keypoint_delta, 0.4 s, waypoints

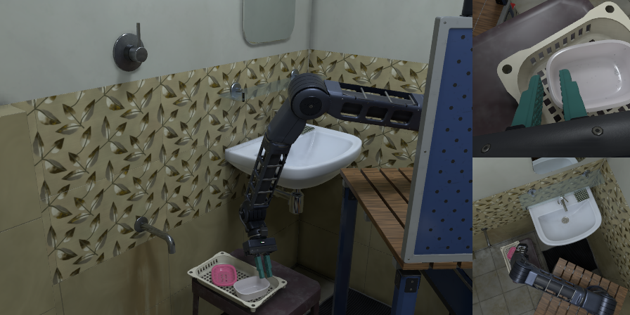R 108 973 1433, 19 75 -64, -88 -15 -45, 21. Camera 1501, 0 35 94, 100 -1 0

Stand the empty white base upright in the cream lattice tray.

R503406488535542585433534523
